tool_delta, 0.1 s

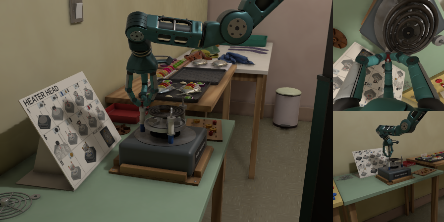R -70 326 1137, 0 100 0, -9 0 -100, 10, tips 0 -14 152, 11 6 152, -11 6 152. Base. Camera 517, 0 30 95, 100 -1 0

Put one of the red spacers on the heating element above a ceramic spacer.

R500500506500500500490t500510495i490491493m510490493 B500500500
